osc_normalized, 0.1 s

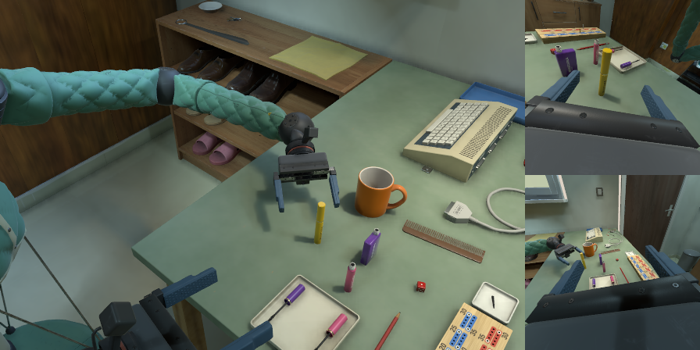R 681 -274 292, 80 60 -7, 60 -77 21, 110. L 813 118 79, 9 -96 -27, -100 -8 -4, 110. Camera 723 -579 759, -1 76 -65, 100 1 -1

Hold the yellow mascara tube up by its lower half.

[0.000, 0.000, 0.000, 0.000, 0.000, 0.000, -1.00, 0.024, 0.023, -0.050, -0.003, 0.018, 0.017, -1.00]
